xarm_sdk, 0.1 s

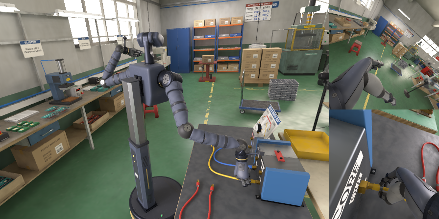R 208 -721 55, 46 -7 -88, -83 -39 -41, 14, tips 14 31 124, 23 59 126, 6 61 124, -10 41 62, -21 40 56. L 227 434 712, 87 -40 -31, -40 -91 4, 96, tips 15 12 123, 21 -106 124, 4 -106 125, -13 -107 122, -28 -104 102. Base. Camera -612 -1141 867, 51 77 -38, 82 -57 -6
right.set_servo_cartesian([207.9, -721.0, 55.4, -155.4, -13.5, -71.0])
right.set_gripper_position(126)
right.move_thumb(14.5, 31.2, 123.6)
right.move_index(23.2, 59.4, 126.4)
right.move_middle(6.4, 61.4, 124.4)
right.move_ring(-9.7, 41.1, 62.3)
right.move_little(-21.1, 39.9, 56.4)
left.set_servo_cartesian([227.5, 433.9, 712.0, 172.2, -71.9, -16.4])
left.set_gripper_position(850)
left.move_thumb(15.0, 12.0, 123.1)
left.move_index(21.1, -105.6, 124.2)
left.move_middle(4.0, -106.2, 125.3)
left.move_ring(-12.6, -106.9, 121.5)
left.move_little(-28.2, -104.4, 102.2)
base.move(0.0, 0.0, 0.0)

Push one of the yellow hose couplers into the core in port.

right.set_servo_cartesian([206.0, -721.5, 59.3, -155.4, -13.5, -70.5])
right.set_gripper_position(278)
right.move_thumb(15.6, 23.9, 124.8)
right.move_index(24.3, 69.4, 125.4)
right.move_middle(6.4, 69.4, 125.4)
right.move_ring(-9.7, 41.0, 64.3)
right.move_little(-21.1, 39.9, 58.4)
left.set_servo_cartesian([227.4, 433.1, 712.2, 172.2, -71.9, -16.4])
base.move(0.1, 0.0, 0.0)
